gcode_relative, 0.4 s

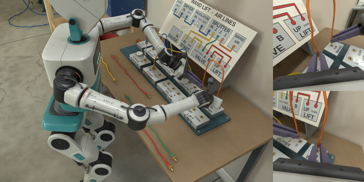R 744 -38 899, 51 64 -57, 78 -62 0, 12. L 684 74 897, 79 -21 -58, -26 -97 0, 12. Base. Camera 344 -983 1783, -1 75 -67, 100 2 0

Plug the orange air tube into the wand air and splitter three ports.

T1 G91 G1 X-1.3 Y-1.9 Z-11.0 A1.1 B-0.9 C0.0 S0.0
T2 G91 G1 X-1.3 Y-3.4 Z-10.8 A0.0 B-0.6 C0.0 S0.0
